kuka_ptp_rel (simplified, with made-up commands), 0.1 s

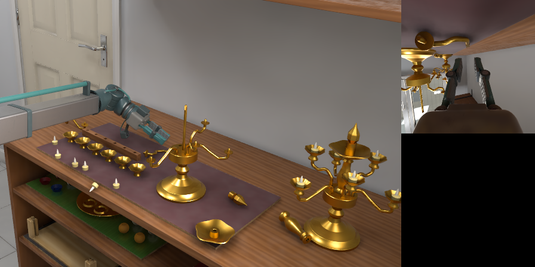R joints -11 84 266 266 -61 -78 -90, 1090 3 64, 31 -81 -50, 93 36 0, 24. Torso joints 615. Base. Camera 53 -962 721, 72 56 -41, 63 -77 7

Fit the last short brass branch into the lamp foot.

PTP_REL {A1 -0.10, A2 -0.70, A3 0.8, A4 0.8, A5 -1.48, A6 -0.03, A7 1.12}
